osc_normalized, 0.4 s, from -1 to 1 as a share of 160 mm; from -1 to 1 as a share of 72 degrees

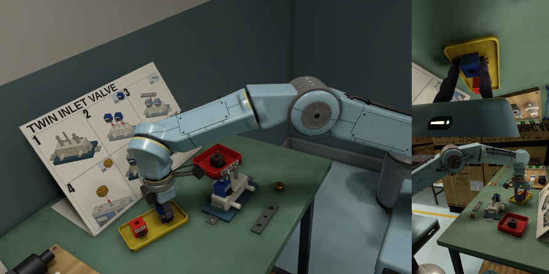R 617 410 33, 0 0 -100, -94 35 0, 40. Base. Camera 160 803 603, 53 -66 -53, -82 -57 -11

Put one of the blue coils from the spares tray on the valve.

[0.004, 0.004, -0.009, 0.000, 0.000, 0.000, 0.41, 0.000, 0.000, 0.000]
